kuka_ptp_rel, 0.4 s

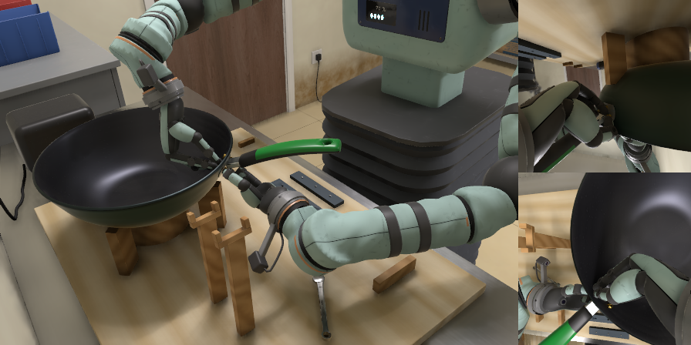R joints 70 40 -56 81 123 -92 128, 507 -32 1018, -42 78 -46, 44 -27 -86, 0, tips 12 35 104, 18 40 105, 3 39 104. L joints 38 22 -34 72 155 -74 148, 495 -22 1007, 33 -77 54, 59 62 52, 0, tips 15 -28 90, 16 -45 91, 5 -36 62. Torso joints 301. Base. Camera 831 484 1397, -52 -65 -56, -75 66 -7

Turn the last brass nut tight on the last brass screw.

R: PTP_REL {A1 -0.03, A2 -0.04, A3 0.00, A4 -0.11, A5 0.00, A6 0.00, A7 -0.10}
R: GRIP(0.4)
L: PTP_REL {A1 -4.56, A2 2.18, A3 1.65, A4 13.76, A5 -29.58, A6 17.93, A7 -17.97}
L: GRIP(0.0)
L: SET_thumb({thumb_x 0.5, thumb_y -3.1, thumb_z -0.8})
L: SET_index({index_x 0.8, index_y 2.4, index_z -0.3})
L: SET_middle({middle_x 0.1, middle_y 0.1, middle_z -3.4})
